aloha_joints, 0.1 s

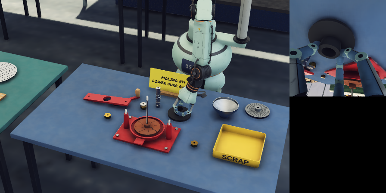R joints -14 45 112 -54 28 52, 448 29 814, 9 -34 -94, 98 22 2, 29, tips 0 -51 146, 9 5 144, 0 7 141. Torso joints 308. Base. Camera 2041 475 2047, -77 -30 -57, -36 93 0
[-0.251, 0.786, 1.957, -0.934, 0.485, 0.908, 0.21, 0.000, -0.051, 0.146, 0.009, 0.005, 0.144, 0.000, 0.007, 0.141, 0.308, 0.000, 0.000, 0.000]

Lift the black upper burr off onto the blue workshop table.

[-0.250, 0.791, 1.945, -0.911, 0.497, 0.880, 0.10, 0.000, -0.041, 0.145, 0.003, -0.001, 0.140, 0.006, 0.002, 0.136, 0.308, 0.000, 0.000, 0.000]
